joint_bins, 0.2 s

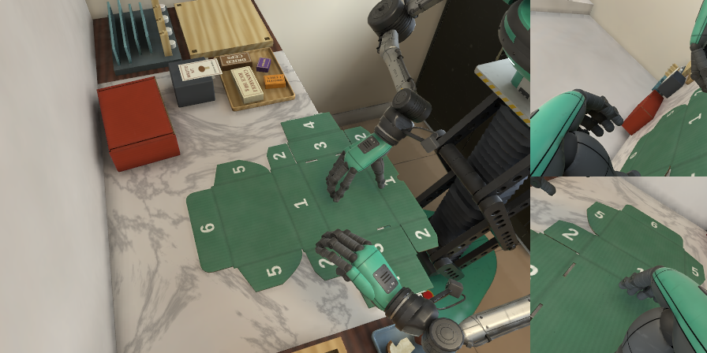R joints 42 28 -73 109 12 -73 79, 427 27 37, 2 19 -98, 100 2 3, 96, tips 15 -12 123, 21 106 124, 4 106 125, -13 107 122, -28 104 102. L joints 30 34 -23 61 130 -64 -106, 563 191 96, 40 -65 -64, -16 64 -75, 57, tips 15 -11 124, 21 -83 125, 4 -83 125, -12 -84 122, -27 -85 109. Torso joints 357. Base. Camera 795 482 779, -18 -59 -79, -96 29 0

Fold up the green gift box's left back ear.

125 121 125 118 121 132 130 255 128 128 128 128 128 128 128 128 128 128 128 128 128 128 128 136 119 127 107 126 120 118 151 128 128 128 128 128 128 128 128 128 128 128 128 128 128 128 128 128 128 128
